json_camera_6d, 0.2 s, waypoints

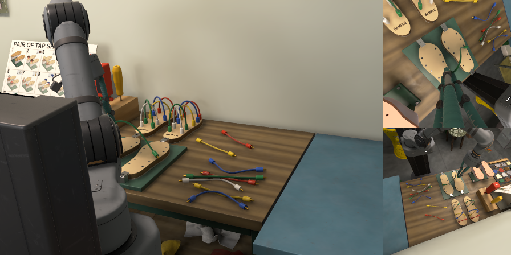R -231 -7 1310, 38 89 25, 88 -26 -40, 14. Base. Camera 598, -6 -92 -39
{"arm": {"position": [-0.231, -0.007, 1.310], "rotation": [0.291, -0.373, 0.881, 0.880, -0.257, -0.400], "gripper": 0.014}, "base": [0.000, 0.000, 0.000]}

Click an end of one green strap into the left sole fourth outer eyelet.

{"arm": {"position": [-0.254, 0.016, 1.320], "rotation": [0.283, -0.381, 0.880, 0.851, -0.324, -0.414], "gripper": 0.000}, "base": [0.000, 0.000, 0.000]}
